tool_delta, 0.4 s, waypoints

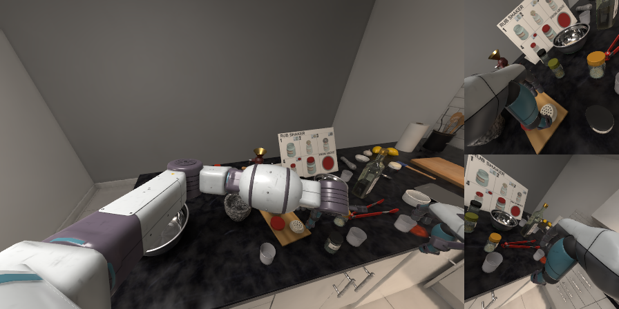R 573 438 279, 23 94 27, 46 -35 81, 73, tips 21 11 154, 30 105 155, 6 104 155. L 303 547 423, -1 100 0, -8 0 -100, 65, tips 22 -15 153, 30 -101 155, 6 -101 155. Base. Camera 1555, 0 51 86, 100 0 0

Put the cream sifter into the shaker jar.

R500500500500500500501t500500500i500500500m500500500 L498500508500501500499t500500500i500500500m500500500 B500500500
